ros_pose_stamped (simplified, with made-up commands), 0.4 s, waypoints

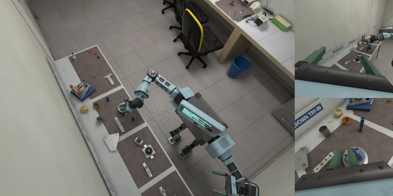R 549 -493 960, 58 -46 -67, -62 -79 1, 24. L 345 385 1273, 67 -73 -7, -71 -62 -33, 110. Base. Camera 779 183 2513, -28 -36 -89, -84 54 4
right_pose: {position: {x: 0.5487, y: -0.4926, z: 0.9596}, orientation: {x: 0.863, y: -0.296, z: 0.385, w: 0.137}}
right_gripper: {position: 0.0240}
left_pose: {position: {x: 0.3454, y: 0.3854, z: 1.2730}, orientation: {x: 0.610, y: -0.403, z: 0.662, w: 0.165}}
left_gripper: {position: 0.1100}
base: {forward: 0.0000, left: 0.0000, turn_left: 0.000}

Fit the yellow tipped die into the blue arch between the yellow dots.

right_pose: {position: {x: 0.6047, y: -0.4199, z: 0.9579}, orientation: {x: 0.775, y: -0.478, z: 0.351, w: 0.219}}
left_pose: {position: {x: 0.3456, y: 0.3858, z: 1.2728}, orientation: {x: 0.610, y: -0.403, z: 0.662, w: 0.165}}
base: {forward: -0.0002, left: 0.0000, turn_left: 0.000}
